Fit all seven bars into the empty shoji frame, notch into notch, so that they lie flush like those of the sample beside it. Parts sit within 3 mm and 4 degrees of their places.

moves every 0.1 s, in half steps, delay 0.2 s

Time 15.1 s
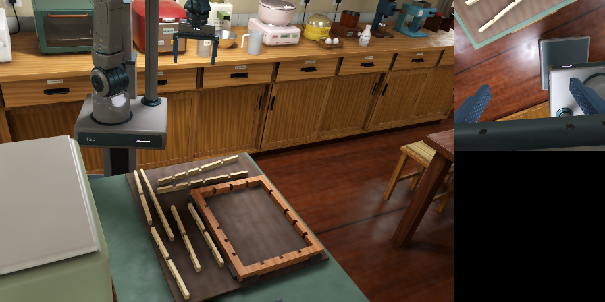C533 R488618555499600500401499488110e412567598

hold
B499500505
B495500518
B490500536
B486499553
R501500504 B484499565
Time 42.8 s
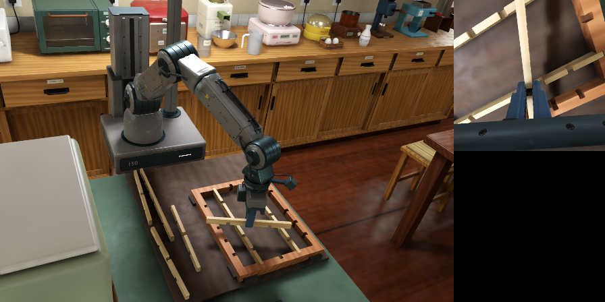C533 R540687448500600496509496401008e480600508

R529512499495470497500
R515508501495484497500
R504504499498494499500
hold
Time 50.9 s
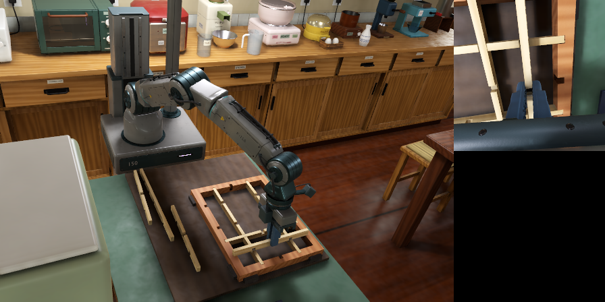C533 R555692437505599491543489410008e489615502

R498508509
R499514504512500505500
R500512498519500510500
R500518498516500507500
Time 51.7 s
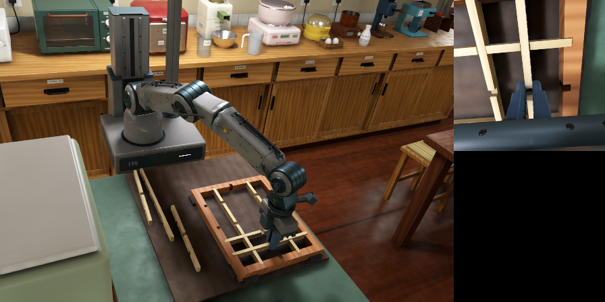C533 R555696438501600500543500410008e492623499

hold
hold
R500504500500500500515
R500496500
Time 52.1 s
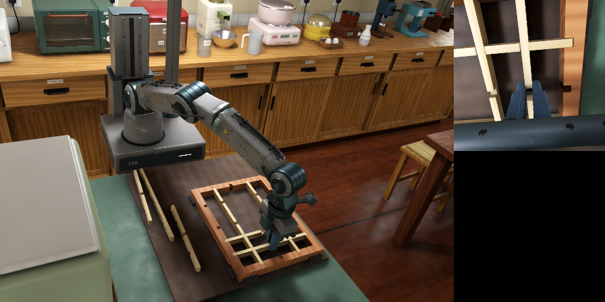C533 R555696438500600500543500410008e493624499

R500472500
R498452500500502500500
R484452502500512500500
R467464501500526500500
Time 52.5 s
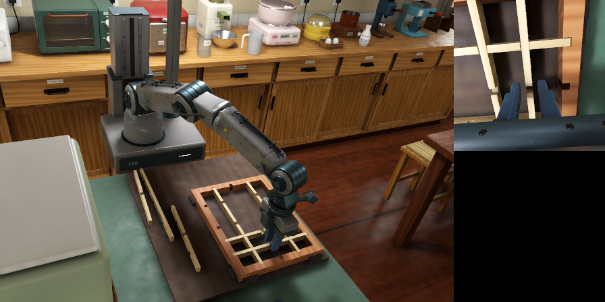C533 R555693438500600500543500410023e492623499

R445478501500542500500
R429494504500554500500
R419500505500562500500
R415498506500566500500
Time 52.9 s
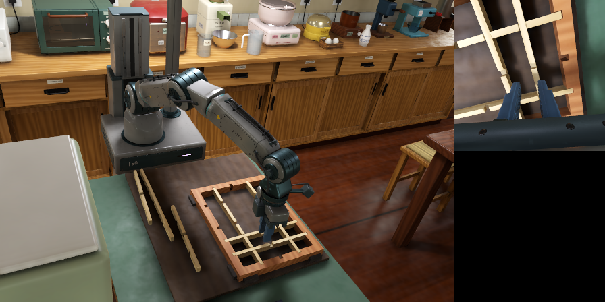C533 R547687438500600500522500402023e488616501

R415498506500568500500
R413500506500568500500
R413500506500566500500
R413500506502566500500
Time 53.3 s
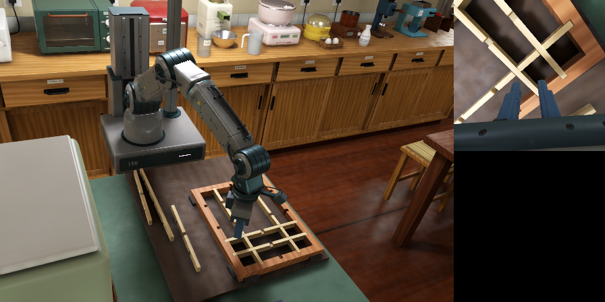C533 R532687439500600500480500402023e478603505

R415498506502566500500
R415500506500566500500
R419504505500564500500
R425510505500558500500
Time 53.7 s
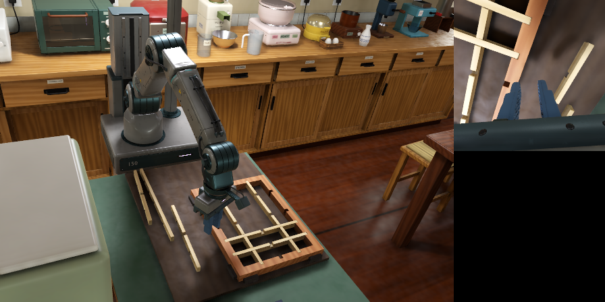C533 R511687440500600500432500426023e470594510

R441514504500544500500
R460514503500530502500
R480508503502516501500
hold
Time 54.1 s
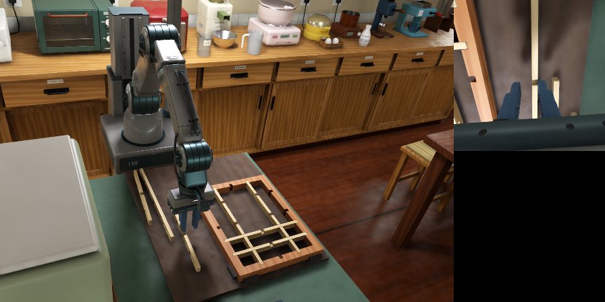C533 R497689441501600500410500456023e466590513

hold
hold
R502516500
R501528498
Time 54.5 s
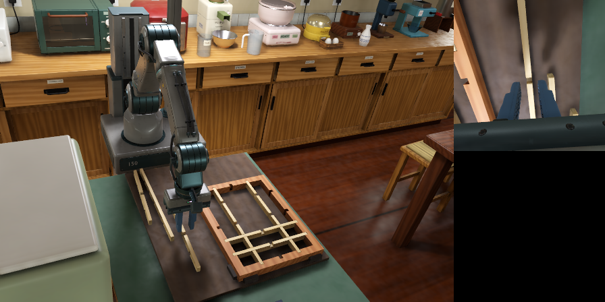C533 R496690441500600501408500461023e465590513

R501534498
R500528500
R500522502
R500518500500500498477
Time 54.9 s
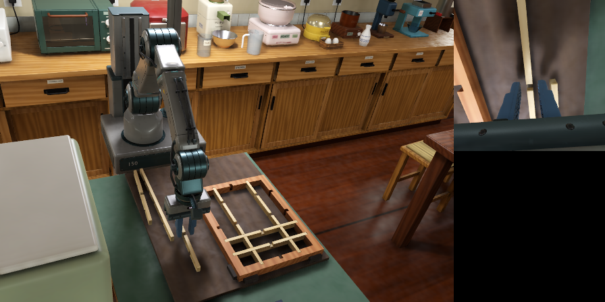C533 R496695441500600501408500460023e466592511

hold
hold
hold
R500496500
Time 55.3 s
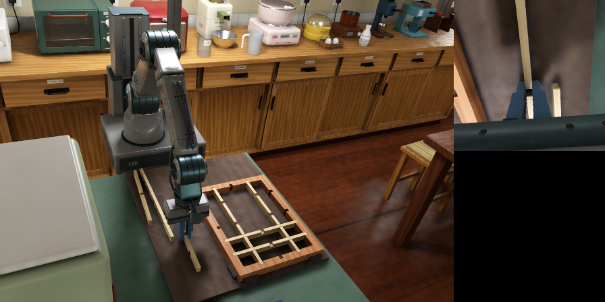C533 R496698441501600501408501460008e466593510

R500474500
R502450501498502500500
R512444507498512500500
R527454510500524500500
R545474516502540500500
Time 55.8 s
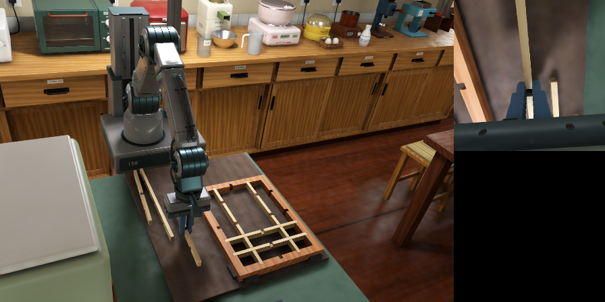C533 R496691441501600500408500462008e466591512

R558490521500552500500
R566500528500558500500
R570500527500562500500
R570500527500564500500
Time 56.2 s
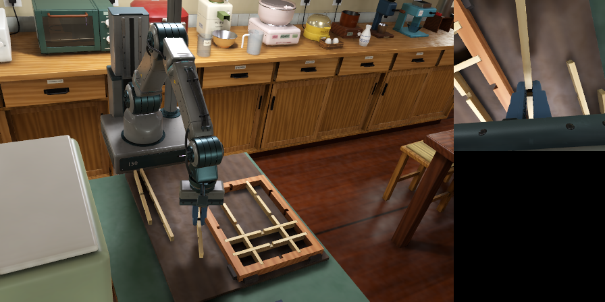C533 R504687444500600500401500487008e470589516

R570500527500562498500
R570500529499562496500
R570500527497564495500
R572500526497564495500
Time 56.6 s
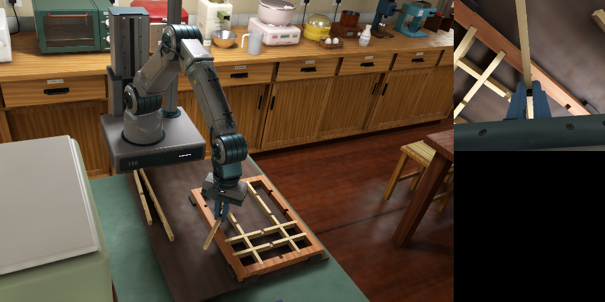C533 R519687450500600500405500531008e480590520

R572500526497564495500
R568504525495560495500
R561510523495554495500
R547514518495542495500
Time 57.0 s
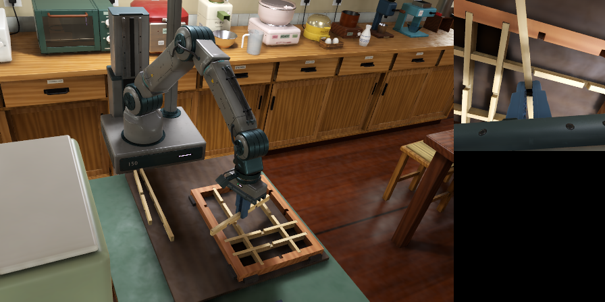C533 R534687456503600497429504570008e488592525

R533514511495530495500
R515508505495516497500
hold
hold
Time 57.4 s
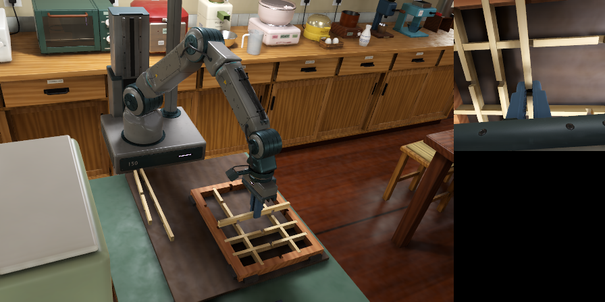C533 R545690460504600492456509589008e495594529

hold
R500512500
R498522500
R496518499
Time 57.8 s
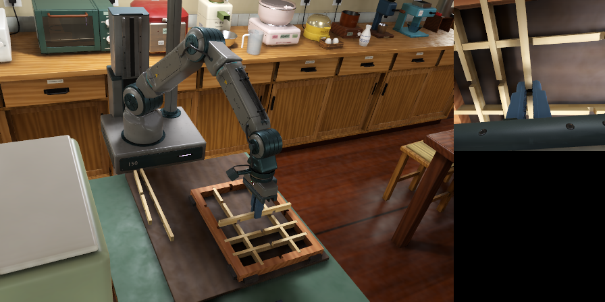C533 R545690460504599491457510590008e495594530

R492506502
R493508504
R496508507502502501500
R499510504512502505500
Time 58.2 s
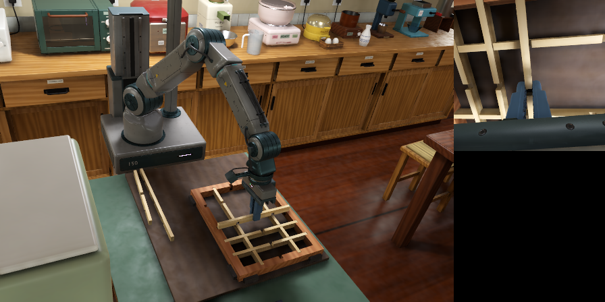C533 R544692460504599490456511589008e496594530

R500514500520500508500
R500518500516500507500
R502518500507500503500
R500514500
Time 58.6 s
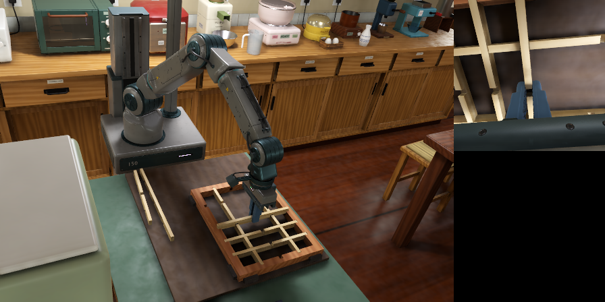C533 R544695460500600499457501590008e497597527

R500512498
R500508498
hold
hold
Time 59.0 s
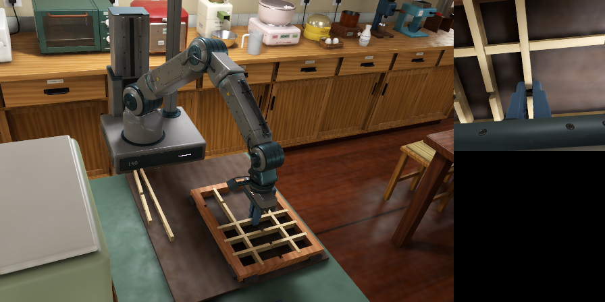C533 R544697460500600500457500590008e498599525

R500504498500500500512
R500496498
R500476500
R496452501498498500500
R479450505500488500500
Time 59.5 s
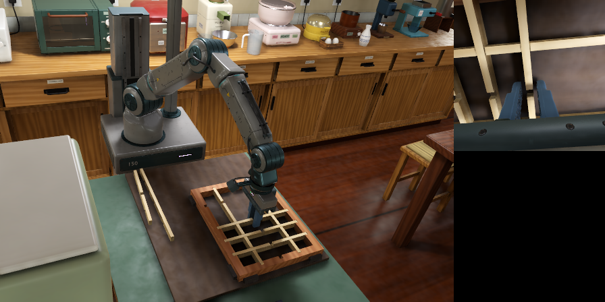C533 R544697460500600501457499590020e498599525

R453460509500476500500
R422478516500462500500
R400492521500450500500
R387500525500442502500
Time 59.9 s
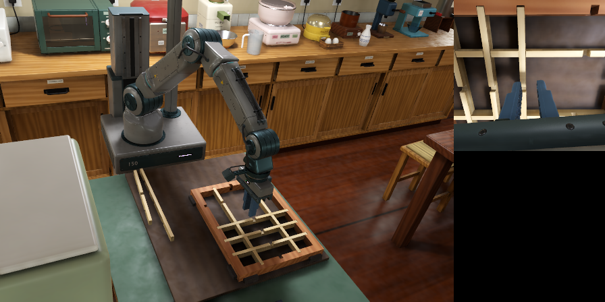C533 R537687461500600500446500584020e493594527

R380500524500440502500
R379500526500438502500
R379500526500438502500
R379500526500436502500
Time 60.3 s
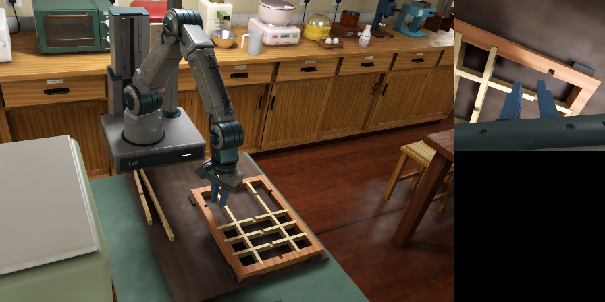C533 R514687466500600500417500556020e479583531

R379500526502436500500
R379500526502438500500
R379500526500438500500
R387504525500440502500
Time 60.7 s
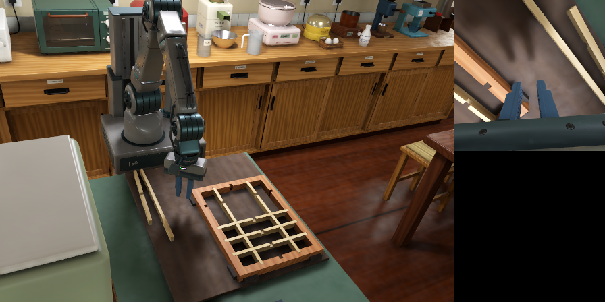C533 R488687472500600500401500513020e464576537

R396510522500446502500
R418514517500458502500
R442514514500470500500
R471508507500484500500
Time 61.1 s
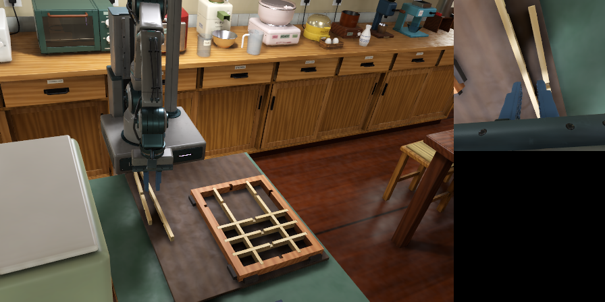C533 R468688476500600500403500476020e453572542

hold
R500500500500500502500
hold
hold
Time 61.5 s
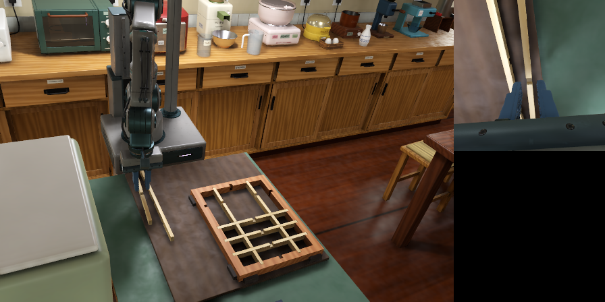C533 R460690478501600500407501463020e450572543

R500514500
R500528500
R500534500
R500528500
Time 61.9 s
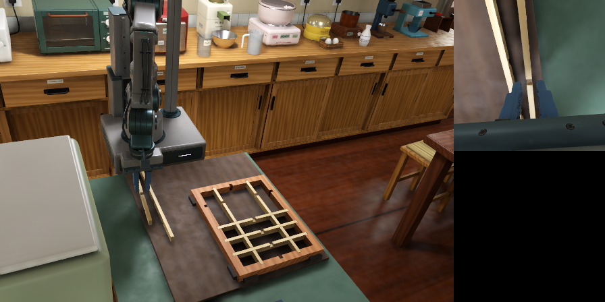C533 R460692478500600500407500463020e451572542

R500522500
R502516500500500500480
R502510500
hold
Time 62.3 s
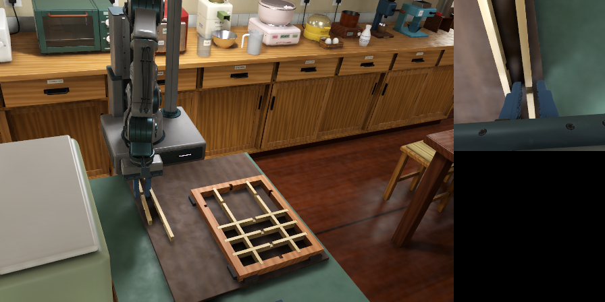C533 R460697478500600500407500463020e452573537

hold
R500496500
R500474500
R502450500500502500500
R519444502500512500500
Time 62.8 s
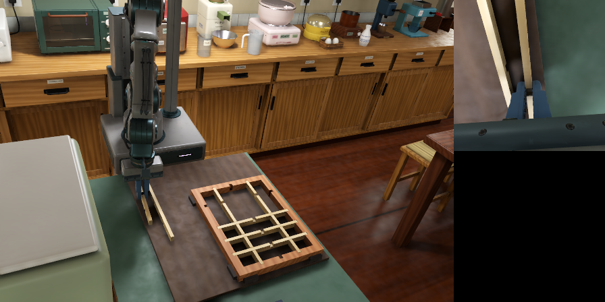C533 R460698478500600500407500463008e452574537

R542456503500524500500
R568476502502538500500
R587492502502550500500
R599500503500558500500
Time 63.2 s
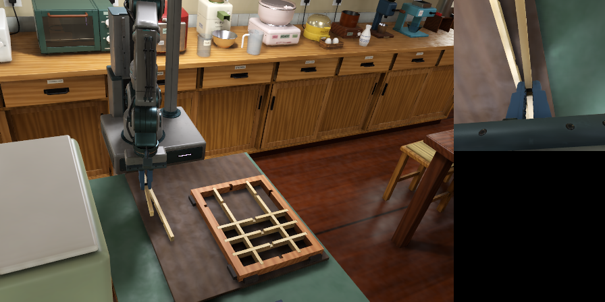C533 R464688478500600500404500471008e452571544

R606500506500560498500
R608500505500562498500
R608500503500564498500
R608500503499564496500
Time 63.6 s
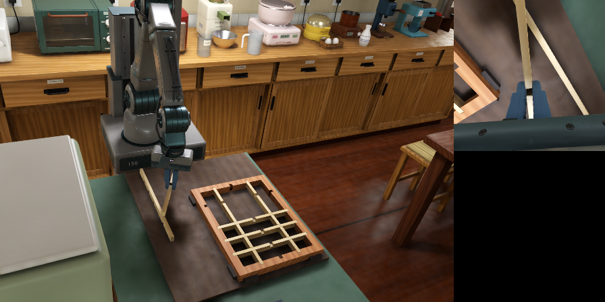C533 R484687479500600500401500510008e458573543

R608500505497562495500
R608500505496562493500
R608500503494562493500
R601506501495560495500
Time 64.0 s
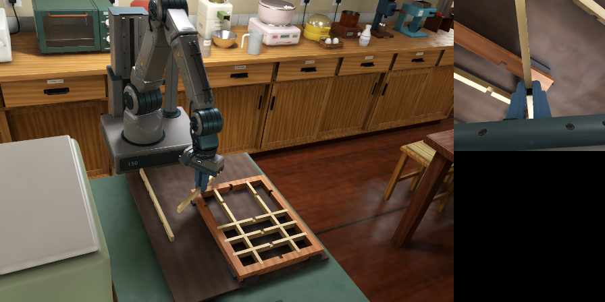C533 R504687480501600500412501548008e468575541

R593514503495554495500
R572518501495542495500
R549516501495530495500
R526508498495516497500
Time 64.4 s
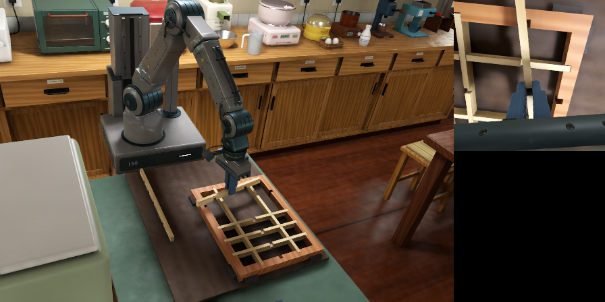C533 R526688481503600495441505581008e480580541

hold
hold
hold
R498508500
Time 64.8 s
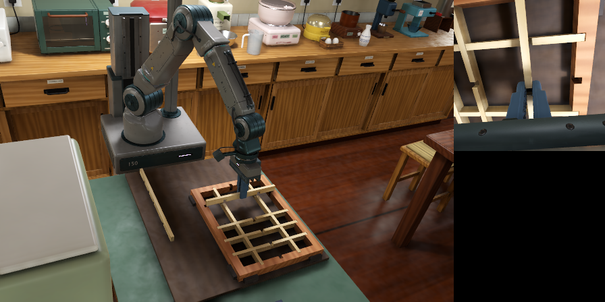C533 R535691481504600491457510590008e485582541

R498516500
R496514501
R494506501
R493508506
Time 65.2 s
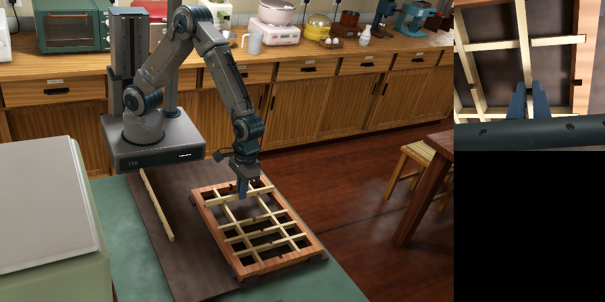C533 R534692481504600491457510590008e485582541

R494508508502502501500
R497512505512502505500
R500514502520500508500
R500518500516500507500
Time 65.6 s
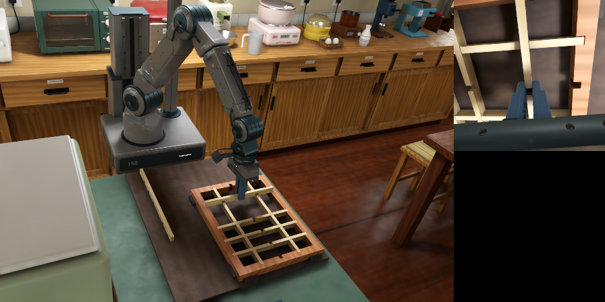C533 R534693481504599491457510590008e485582541

R500518500
R500514500
R500512500
R500508500
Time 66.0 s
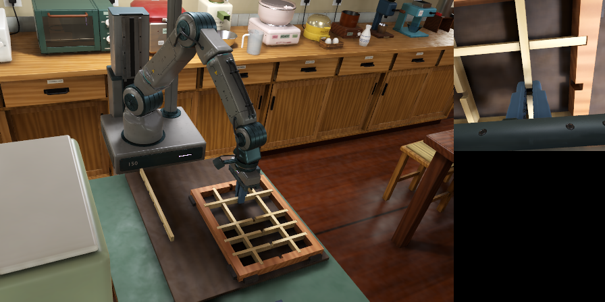C533 R534696481500600500457500590008e488585537

hold
hold
R500504500502502501515
R500498500
R500476500500500500500
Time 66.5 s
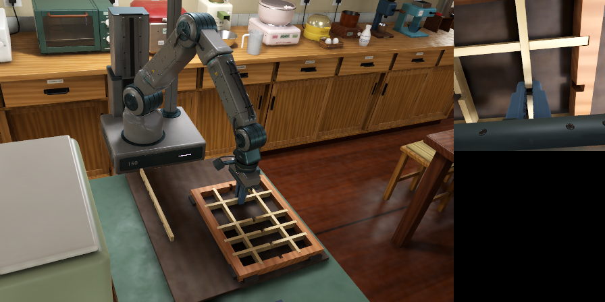C533 R534696481500600500457500590008e488586536

R496454501
R483450498500488500500
R465462492500474500500
R443478487500460500500
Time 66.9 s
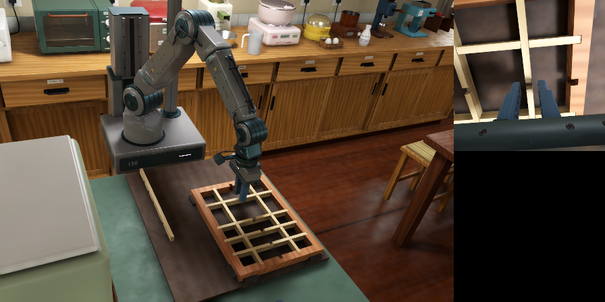C533 R533691481500600500456500590023e487584538

R426492484500448500500
R418500482500438502500
R413500481500436500500
R411500482500434500500
